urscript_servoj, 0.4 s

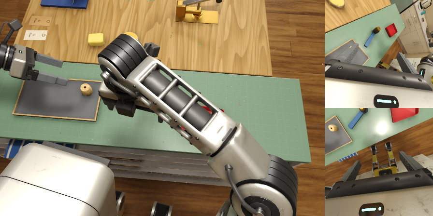R joints 148 12 -106 81 -35 98 -115, 341 -11 303, 0 0 -100, 0 -100 0, 110. L joints 84 74 -54 101 129 -79 -2, 429 250 224, 25 -76 -60, -65 -59 48, 110. Torso joints 354. Base. Camera 140 -127 843, 38 10 -92, 26 -97 0
servoj([2.5744, 0.2023, -1.8469, 1.4162, -0.6055, 1.7149, -1.9987]) # right
rq_move(0) # right
servoj([1.4600, 1.2989, -0.9494, 1.7657, 2.2557, -1.3702, -0.0278]) # left
rq_move(0) # left
set_torso([0.354])
set_base([0.000, 0.000, 0.0000])

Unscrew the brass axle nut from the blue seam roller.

servoj([2.5747, 0.2010, -1.8444, 1.4106, -0.6052, 1.7201, -1.9993]) # right
servoj([1.7826, 1.1963, -1.3320, 1.7581, 2.2401, -1.3204, -0.2050]) # left
set_torso([0.353])
